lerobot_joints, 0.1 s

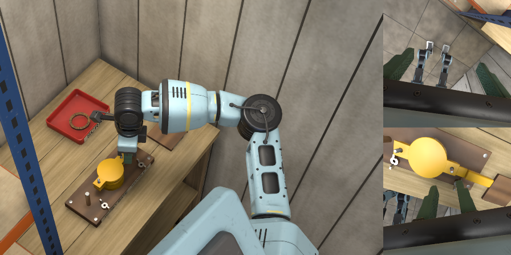R joints -6 107 38 95 104 -88 3, 467 -512 961, 1 0 -100, 20 -98 0, 32. L joints 146 6 -86 88 -65 97 -96, 430 -40 1075, 0 0 -100, 0 -100 0, 110. Torso joints 357. Base. Camera 238 244 2231, 5 -57 -82, -97 -21 8
{"right_j1.pos": -5.9, "right_j2.pos": 107.0, "right_j3.pos": 38.1, "right_j4.pos": 94.7, "right_j5.pos": 103.6, "right_j6.pos": -88.4, "right_j7.pos": 3.2, "right_grip.pos": 29, "left_j1.pos": 146.3, "left_j2.pos": 6.5, "left_j3.pos": -86.5, "left_j4.pos": 88.5, "left_j5.pos": -64.5, "left_j6.pos": 96.6, "left_j7.pos": -95.7, "left_grip.pos": 100, "t1.pos": 356.9, "forward.pos": 0.0, "left.pos": 0.0, "turn_left.pos": 0.0}

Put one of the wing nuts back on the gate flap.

{"right_j1.pos": -2.2, "right_j2.pos": 103.5, "right_j3.pos": 35.6, "right_j4.pos": 96.1, "right_j5.pos": 101.4, "right_j6.pos": -90.5, "right_j7.pos": 25.0, "right_grip.pos": 29, "left_j1.pos": 146.3, "left_j2.pos": 6.5, "left_j3.pos": -86.5, "left_j4.pos": 88.5, "left_j5.pos": -64.5, "left_j6.pos": 96.6, "left_j7.pos": -95.7, "left_grip.pos": 100, "t1.pos": 356.9, "forward.pos": 0.0, "left.pos": 0.1, "turn_left.pos": 0.0}
